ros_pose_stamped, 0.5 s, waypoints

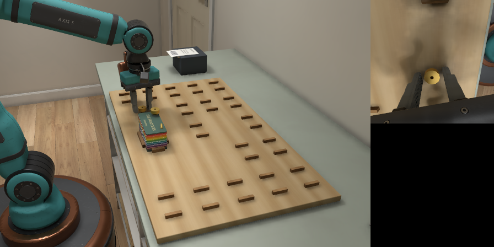R 415 119 33, 0 0 -100, -82 -57 0, 36. Camera 665 -916 565, -9 87 -49, 99 11 0
pose: {position: {x: 0.4151, y: 0.1194, z: 0.0333}, orientation: {x: -0.886, y: 0.463, z: 0.001, w: 0.001}}
gripper: {position: 0.0359}

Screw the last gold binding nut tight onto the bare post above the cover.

pose: {position: {x: 0.4147, y: 0.1198, z: 0.0329}, orientation: {x: -0.886, y: 0.463, z: 0.001, w: 0.001}}
gripper: {position: 0.0110}
